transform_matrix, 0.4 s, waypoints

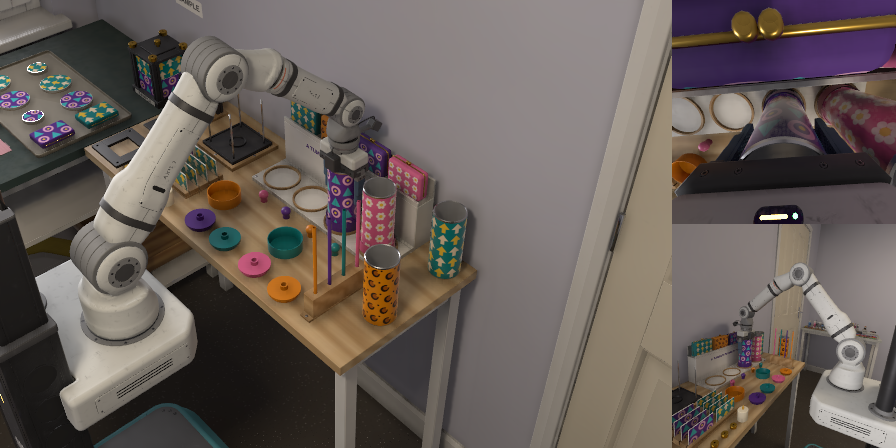R 636 -26 114, 0 0 -100, 0 -100 0, 86. Base. Camera -421 -1155 1359, 51 56 -66, 74 -67 0
matrix: 1.000 0.003 0.004 0.636 0.003 -1.000 -0.003 -0.026 0.004 0.003 -1.000 0.114; gripper: 0.086
base: 0.000 0.000 0.000

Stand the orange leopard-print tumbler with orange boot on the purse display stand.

matrix: 1.000 0.003 0.004 0.633 0.003 -1.000 -0.003 -0.033 0.004 0.003 -1.000 0.201
